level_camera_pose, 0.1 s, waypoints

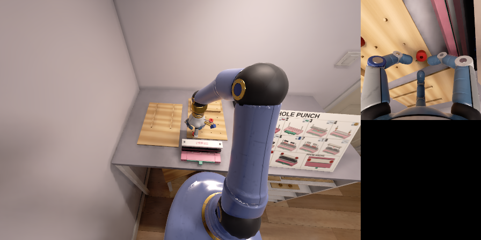R 85 656 438, -1 100 0, -90 0 -44, 34, tips 0 -27 133, 21 12 132, -21 12 132. Base. Head 5 52. Camera 703, 0 78 62, 100 0 0
R521664359499600500410500456034t500500500i500500500m500500500 B500500500 E500500

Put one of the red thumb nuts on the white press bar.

R521665359499600500415500448034t500502500i501500500m499500500 E500499
